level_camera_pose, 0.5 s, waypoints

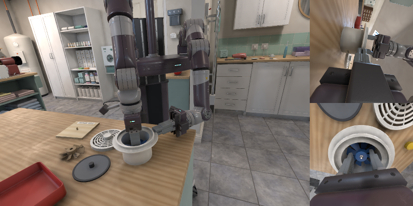R -88 320 454, 0 100 0, -16 0 99, 47. L -14 302 493, -87 2 -49, -2 -100 -1, 4. Base. Camera 374, -3 36 93, 100 7 0
R478580363500600500484500599047 L496575373413502451498400499004 B500500500

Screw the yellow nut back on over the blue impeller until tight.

R478571364500600500483500599047 L497576373413503451498400497000
